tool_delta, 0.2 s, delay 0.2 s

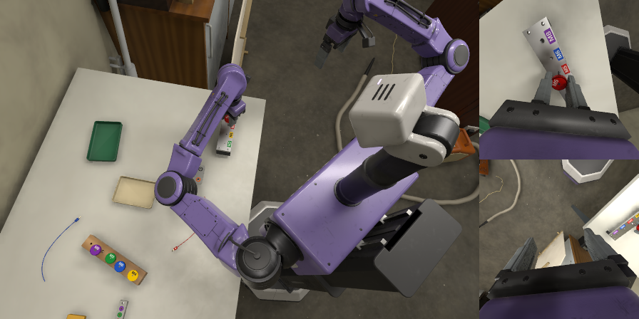R 330 680 637, 0 100 0, -75 0 -66, 94. L 24 863 503, 0 100 0, 70 0 -71, 29. Base. Camera 949, 7 92 38, 100 -7 0

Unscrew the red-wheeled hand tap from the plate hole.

R500500500 L499500499500500465494 B500500500
